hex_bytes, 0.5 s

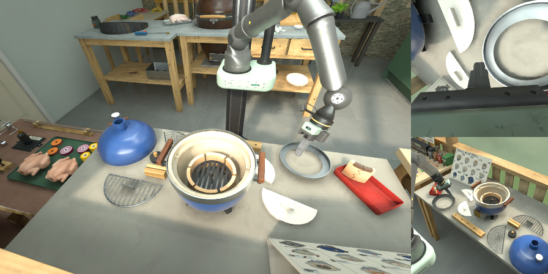R 328 539 480, -37 90 -23, 77 44 46, 0. Base. Camera 644, -3 68 73, 100 4 0

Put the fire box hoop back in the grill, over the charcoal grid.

8017C491F4FE804804E1B800800800
